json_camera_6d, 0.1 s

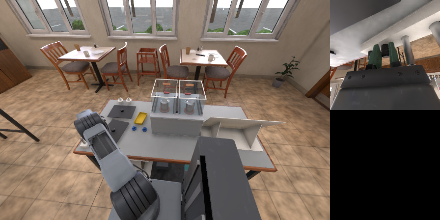R -561 155 914, -31 59 75, -44 61 -66, 20. Base. Head -83 43. Camera 1529, 0 -73 -68
{"arm": {"position": [-0.561, 0.155, 0.914], "rotation": [0.843, 0.533, -0.072, -0.441, 0.608, -0.660], "gripper": 0.020}, "base": [0.000, 0.000, 0.000], "head": [-1.451, 0.750]}

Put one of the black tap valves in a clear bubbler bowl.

{"arm": {"position": [-0.561, 0.151, 0.910], "rotation": [0.843, 0.533, -0.073, -0.441, 0.608, -0.660], "gripper": 0.000}, "base": [0.000, 0.000, 0.000], "head": [-1.451, 0.750]}
